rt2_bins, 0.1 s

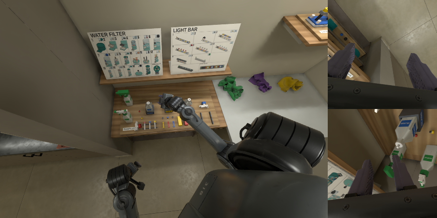R 491 -354 1153, 69 -14 -71, -41 73 -54, 36. L 310 91 1147, 0 0 -100, 0 100 0, 94. Base. Head -50 65. Camera 199 -47 1885, 28 -33 -90, -77 -64 0

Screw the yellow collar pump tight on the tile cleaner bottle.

0 129 127 128 126 131 130 157 128 128 128 128 128 128 0 128 128 128 128 128
